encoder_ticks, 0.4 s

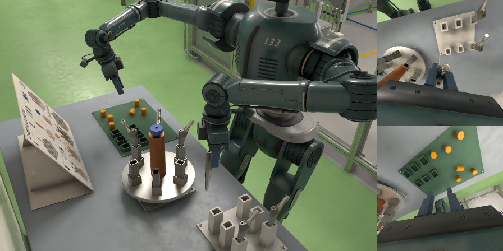R joints 98 74 -105 95 -76 94 -133, 387 -404 183, -26 14 -96, -45 -89 -1, 32. L joints 115 43 -112 111 -75 79 32, 421 173 245, 0 0 -100, 52 86 0, 16. Torso joints 456. Base. Camera 945 751 895, -50 -65 -57, -80 60 1
3165,2885,850,3129,1188,3114,537,32,3351,2542,772,3316,1191,2950,2413,16,456,0,0,2048

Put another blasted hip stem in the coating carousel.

3165,2885,850,3129,1188,3113,537,32,3335,2424,829,3278,1217,2964,2311,0,456,0,0,2048
